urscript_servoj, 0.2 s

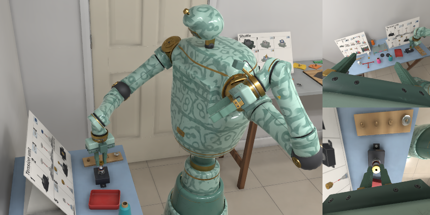R joints 56 14 -61 79 91 -121 5, 490 -78 91, 0 0 -100, -100 2 0, 21. L joints 4 75 65 130 -117 119 -48, 321 392 540, 77 -26 -58, -53 -77 -36, 110. Torso joints 403. Base. Camera 923 1074 1075, -46 -73 -50, -86 50 5
servoj([0.9696, 0.2410, -1.0592, 1.3752, 1.5847, -2.1061, 0.0817]) # right
rq_move(207) # right
servoj([0.0747, 1.3163, 1.1325, 2.2728, -2.0385, 2.0818, -0.8379]) # left
rq_move(0) # left
set_torso([0.403])
set_base([0.000, 0.000, 0.0000])

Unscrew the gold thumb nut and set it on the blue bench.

servoj([0.9664, 0.2370, -1.0572, 1.3749, 1.5804, -2.1091, -0.4042]) # right
rq_move(218) # right
servoj([0.0738, 1.3146, 1.1331, 2.2729, -2.0395, 2.0826, -0.8397]) # left
set_base([0.000, 0.000, 0.0001])
